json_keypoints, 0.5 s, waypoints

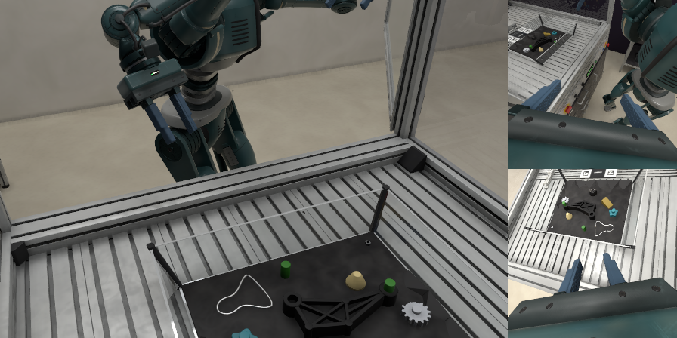R 239 -581 249, 61 -20 -77, -36 -93 -4, 40. L 387 59 339, -29 -76 -58, -87 47 -18, 110. Camera 631 -1199 652, -31 77 -56, 93 38 0
{"right": {"points": [166.1, -557.0, 341.2, 249.5, -553.6, 250.1, 228.0, -609.0, 247.7]}, "left": {"points": [421.5, 150.1, 409.1, 330.4, 89.7, 327.4, 442.9, 28.7, 350.6]}}

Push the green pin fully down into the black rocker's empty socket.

{"right": {"points": [348.7, -575.5, 236.7, 407.3, -579.7, 127.9, 370.8, -626.7, 126.3]}, "left": {"points": [421.8, 150.1, 409.0, 330.6, 89.7, 327.4, 443.1, 28.7, 350.5]}}
